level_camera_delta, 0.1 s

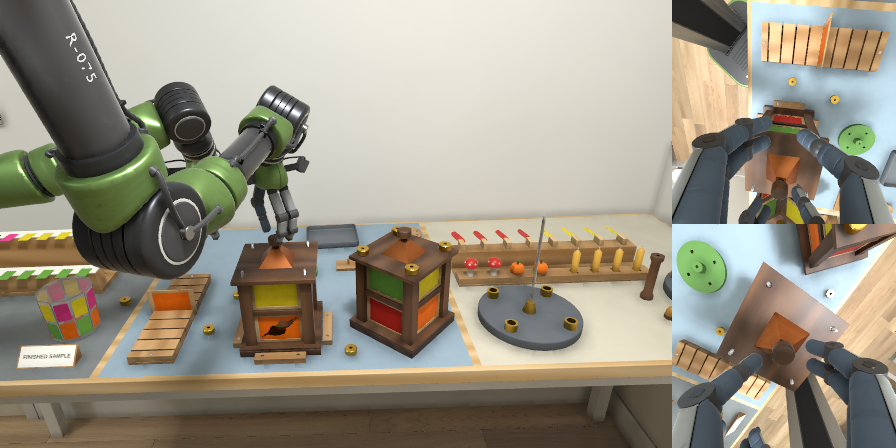R -133 384 816, 3 100 -4, 62 -5 -78, 47, tips 0 -33 145, 12 32 147, -12 32 146. L -252 374 813, 0 100 -8, 0 8 100, 27, tips 0 23 145, 12 -21 146, -12 -22 147. Base. Camera 624, -2 42 91, 100 4 0

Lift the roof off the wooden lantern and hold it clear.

R499508501500500500479t500511500i500488500m500489500 L500500500500500500499i500500500m500500500 B500500500
